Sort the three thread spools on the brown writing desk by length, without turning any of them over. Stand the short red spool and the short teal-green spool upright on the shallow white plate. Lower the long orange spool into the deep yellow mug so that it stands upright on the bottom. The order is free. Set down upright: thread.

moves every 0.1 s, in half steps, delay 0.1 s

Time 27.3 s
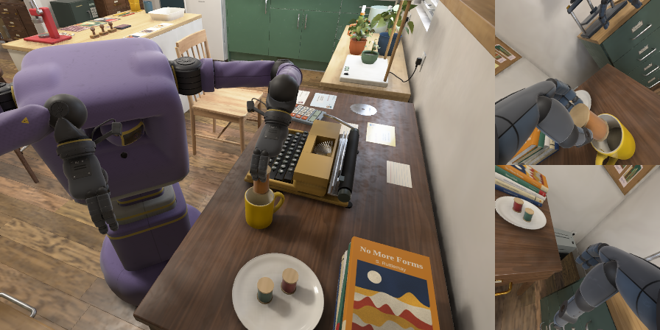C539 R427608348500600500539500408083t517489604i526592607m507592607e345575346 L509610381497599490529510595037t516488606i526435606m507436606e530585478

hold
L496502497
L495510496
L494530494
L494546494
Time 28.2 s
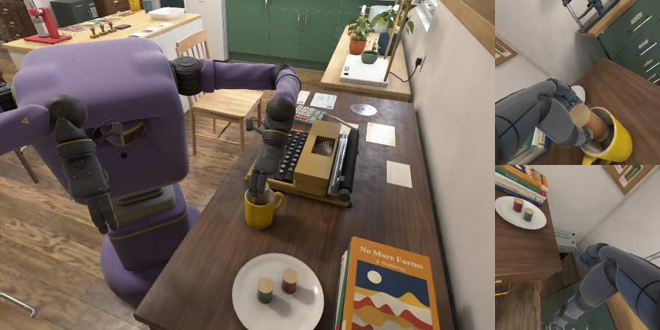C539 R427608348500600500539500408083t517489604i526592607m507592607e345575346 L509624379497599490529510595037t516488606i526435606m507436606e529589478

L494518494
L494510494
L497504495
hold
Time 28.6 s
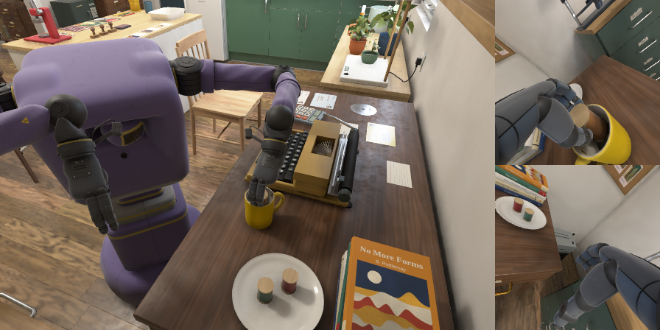C539 R427608348500600500539500408083t517489604i526592607m507592607e345575346 L508629378497599490529510595037t516488606i526436606m507436606e529590476

hold
hold
Lt500501500i500494501m500494501
Lt500501500
Lt500499500i500494501m500494501
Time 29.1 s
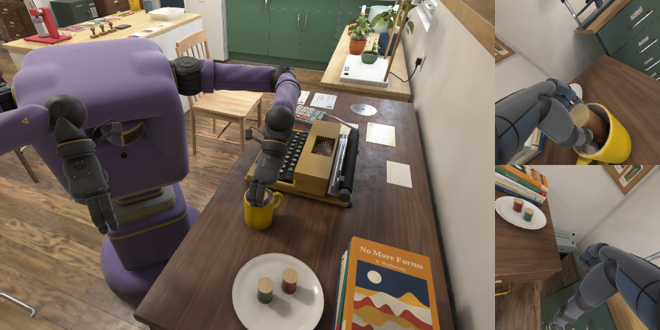C539 R427608348500600500539500408083t517489604i526592607m507592607e345575346 L508629377497599490529510595042t516490606i526432607m507432607e529590476

Lt500499500i500494500m500494500
L496498502
Li500496500m500496500
Li500496499m500496499
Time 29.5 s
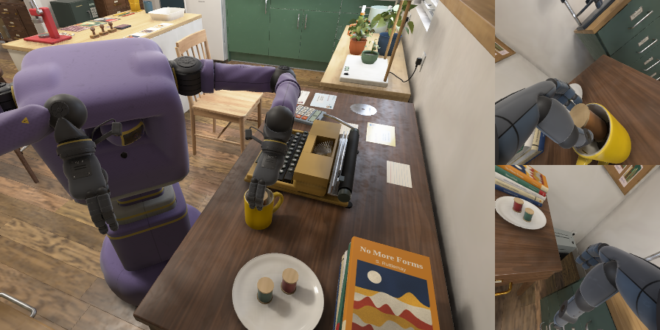C539 R427608348500600500539500408083t517489604i526592607m507592607e345575346 L508629378497599490529510595048t516490606i526426607m507426607e529591476

Li500496499m500496499
Li500497499m500497499
Li500498500m500498500
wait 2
L497500499501500497500
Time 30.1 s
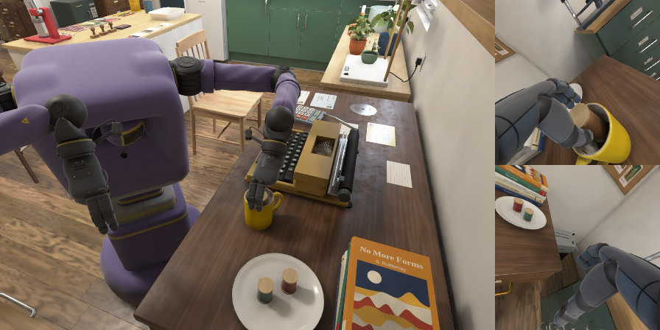C539 R427608348500600500539500408083t517489604i526592607m507592607e345575346 L508629378497599490529510595053t516490606i526421606m507421606e529591476

L497506499504500498500
L496514497505500497500
L496518497507500496500
L496520500510500497500
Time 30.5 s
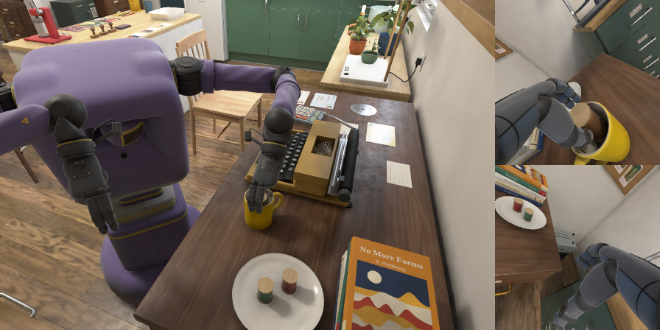C539 R427608348500600500539500408083t517489604i526592607m507592607e345575346 L508632377499600493529507595053t516490606i526421606m507421606e529591474

L496520500510500497500
L497520499511500496500
L497518499511500496500
L497514499508500498500
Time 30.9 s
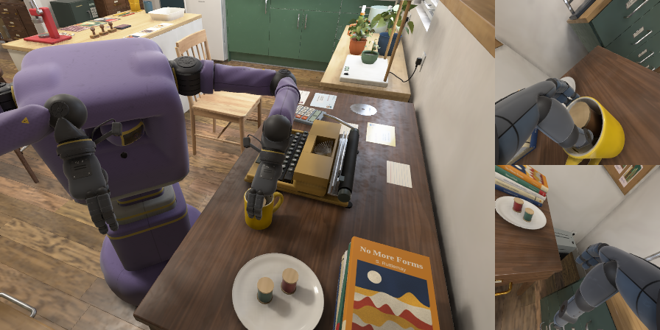C539 R427608348500600500539500408083t517489604i526592607m507592607e345575346 L508637377501600502529498596053t516490606i526421606m507421606e529592470

L497510499505500497500
L497506499
L498502501
L498500501
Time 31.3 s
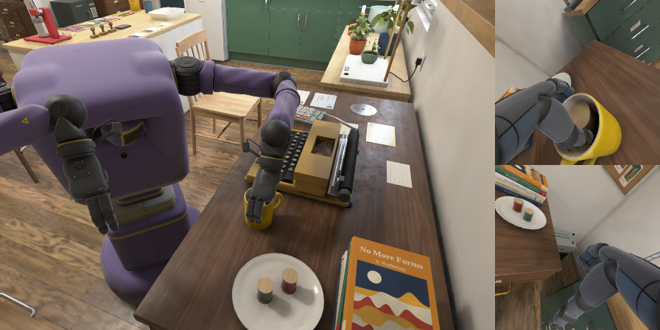C539 R427608348500600500539500408083t517489604i526592607m507592607e345575346 L508639377502600505529495595053t516490606i526421606m507421606e529593469

hold
hold
hold
Lt501508500i500502500m500502500
L496494502t501509500
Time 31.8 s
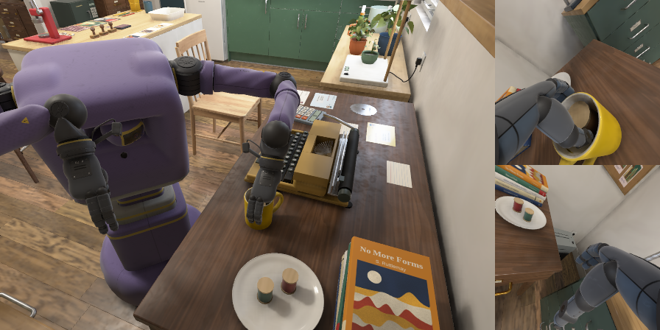C539 R427608348500600500539500408083t517489604i526592607m507592607e345575346 L508639377502600505529495595054t516491606i526422606m507422606e529593469

L496490502
L498484501t500502500
L498470501t500499500
L498454501e501482493
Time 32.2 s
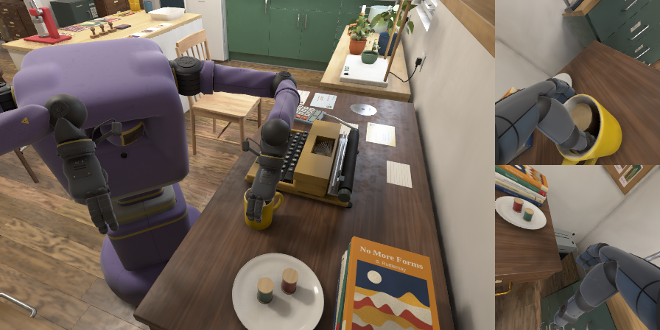C539 R427608348500600500539500408083t517489604i526592607m507592607e345575346 L508637377502600505529495595059t517498606i526423606m507423606e529593469

L497440499
L498432501
L498422505498500501500
L501412511496500502500
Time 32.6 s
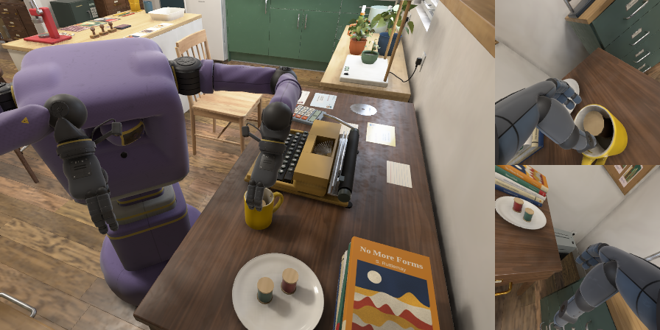C539 R427608348500600500539500408083t517489604i526592607m507592607e345575346 L508625377502600505529495596058t517497606i526423606m507423606e529589468

L506410528496500502500
L511414544496500502500
L511434549496500502500
L510456543496500502500
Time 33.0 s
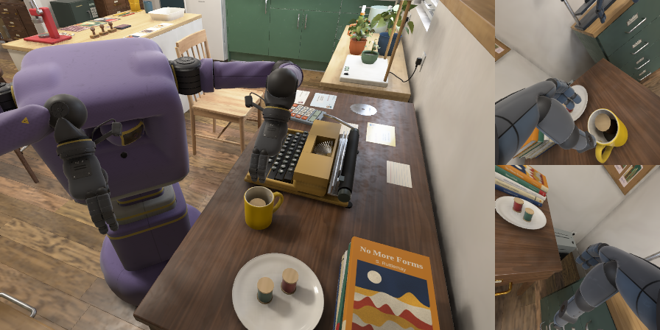C539 R427608348500600500539500408083t517489604i526592607m507592607e345575346 L510606385501600501529499596058t517497606i526423606m507423606e530584475

L507472530
L503482519
hold
hold
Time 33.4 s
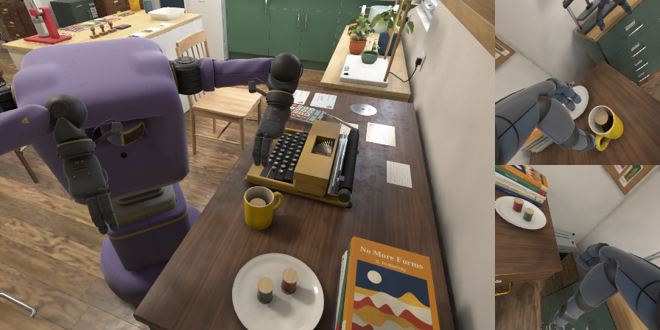C539 R427608348500600500539500408083t517489604i526592607m507592607e345575346 L512602389500600500529500596058t517497606i526423606m507423606e529583479

hold
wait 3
L498496501497500499500
hold
L496498502500500500500
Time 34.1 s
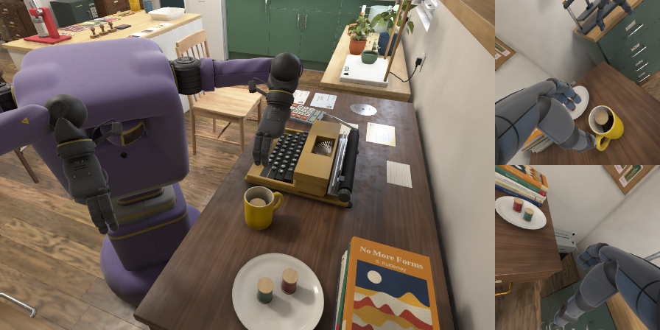C539 R427608348500600500539500408083t517489604i526592607m507592607e345575346 L512602389500600499529501596058t517497606i526423606m507423606e529583479

L496498502
hold
hold
hold
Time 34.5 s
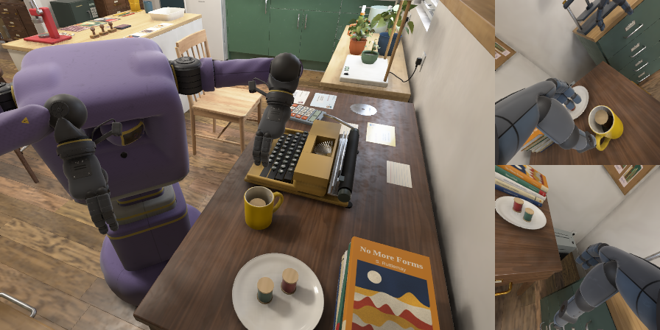C539 R427608348500600500539500408083t517489604i526592607m507592607e345575346 L512602389500600500529500596058t517497606i526423606m507423606e529583479

hold
hold
hold
hold
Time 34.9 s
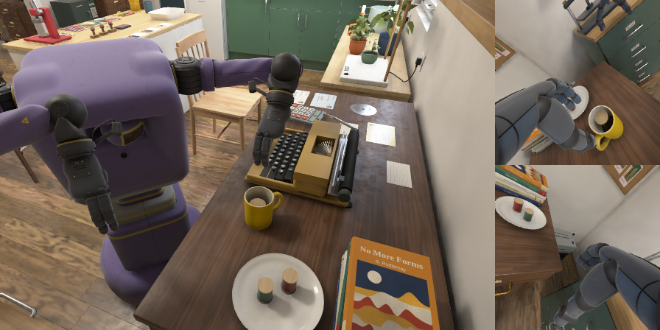C539 R427608348500600500539500408083t517489604i526592607m507592607e345575346 L512602389500600500529500596058t517497606i526423606m507423606e529583479

done
